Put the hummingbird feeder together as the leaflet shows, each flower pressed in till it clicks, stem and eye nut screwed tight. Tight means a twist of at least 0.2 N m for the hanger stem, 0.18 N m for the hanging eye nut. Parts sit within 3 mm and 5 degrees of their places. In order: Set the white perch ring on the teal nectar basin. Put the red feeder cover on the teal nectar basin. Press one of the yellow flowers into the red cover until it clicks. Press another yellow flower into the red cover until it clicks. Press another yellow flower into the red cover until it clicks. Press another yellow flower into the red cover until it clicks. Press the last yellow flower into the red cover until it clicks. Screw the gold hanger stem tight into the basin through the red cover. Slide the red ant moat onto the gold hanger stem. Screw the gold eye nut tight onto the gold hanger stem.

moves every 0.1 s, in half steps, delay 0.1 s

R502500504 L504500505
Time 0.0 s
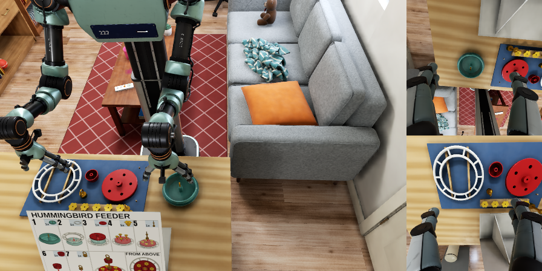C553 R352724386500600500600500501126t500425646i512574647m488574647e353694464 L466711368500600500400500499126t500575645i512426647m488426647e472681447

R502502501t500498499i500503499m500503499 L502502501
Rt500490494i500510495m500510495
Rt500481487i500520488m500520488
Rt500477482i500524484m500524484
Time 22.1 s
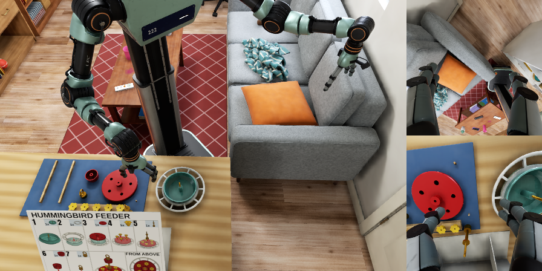C553 R429752392500600500599500489096t500438646i512552647m488551646e372691452 L634711481500600500422500438126t500575645i512426647m488426647e568666528

R400520512500524500500t500509500i500488500m500488500
R421522510499518502500t500509500i500488500m500488500
R446520506499512502500t500510500i500488500m500488500
R475512504t500511500i500495500m500495500
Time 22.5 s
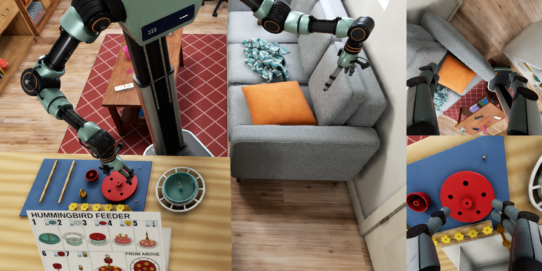C553 R408756394500600500596500472071t500449646i512537647m488537646e351672447 L634711481500600500422500438126t500575645i512426647m488426647e568666528

R492504504t500511500i500495500m500495500
Rt500512500i500496500m500497500
Rt500512500
Rt500503500i500497500m500497500 L498502506
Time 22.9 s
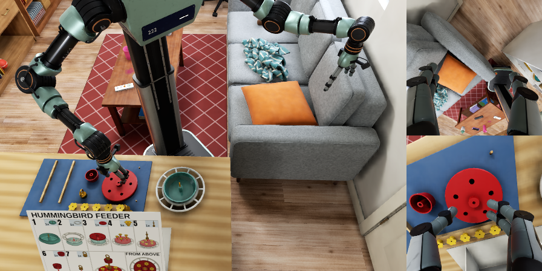C553 R405758394500600500595500470051t500462646i512530647m488530647e349670447 L634711481500600500422500438126t500575645i512426647m488426647e568666528

Rt500510498i500490498m500490498
Rt500502500i500499500m500499500
R498498503t500511498i500494499m500494499
Rt500499501i500505501m500505501
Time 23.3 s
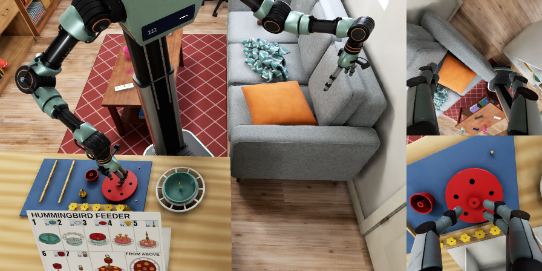C553 R405758394500600500595500470035t500471645i512523646m488523646e349670447 L634711481500600500422500438126t500575645i512426647m488426647e568666528

hold
Rt500496501
Ri500502500
R496508505
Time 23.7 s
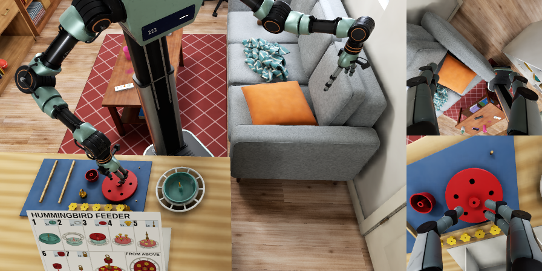C553 R405758394500600500595500470039t500471645i512527647m488527647e349670447 L634711481500600500422500438126t500575645i512426647m488426647e568666528

R495522504
R496536502
R496544502
R498544503
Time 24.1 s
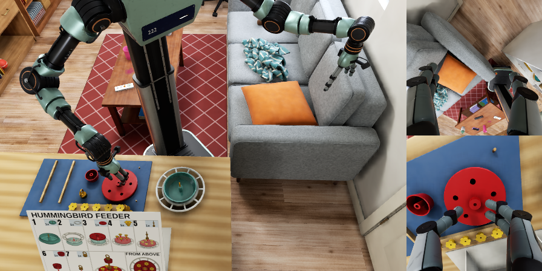C553 R404762393500600500595500470040t500471645i512528646m488528647e352674450 L634711481500600500422500438126t500575645i512426647m488426647e568666528

R499536504
R500522503
hold
hold
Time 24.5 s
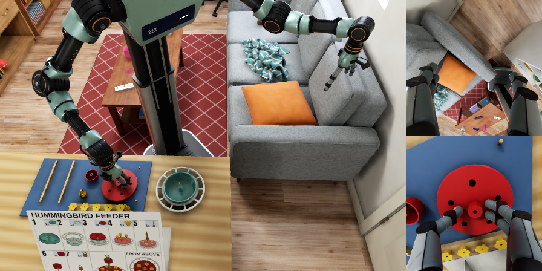C553 R404769393500600500595500470040t500470645i512527646m488527646e356680453 L634711481500600500422500438126t500575645i512426647m488426647e568666528

hold
hold
R496504505t500508500i500493500m500492500
R496500505500498500500t500512500i500489500m500489500
